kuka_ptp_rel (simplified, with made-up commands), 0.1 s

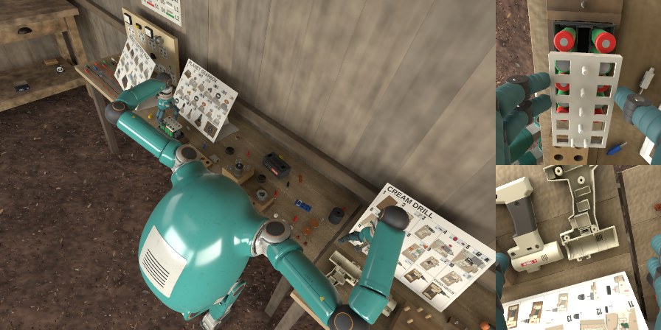R joints 119 138 -60 120 123 -112 -56, 257 -466 223, 0 0 -100, 27 96 0, 126, tips 0 -75 146, 12 74 147, -12 74 147. L joints 109 138 -87 101 -71 89 -14, 278 618 102, -1 -2 -100, 100 -1 -1, 57, tips 0 42 146, 12 -32 146, -12 -32 146. Torso joints 355. Base. Camera -372 -414 1075, 55 41 -73, 68 -72 11

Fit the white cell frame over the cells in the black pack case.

L: PTP_REL {A1 -0.05, A2 -0.07, A3 -0.08, A4 -0.35, A5 0.01, A6 -0.02, A7 -0.31}
L: GRIP(42.4)
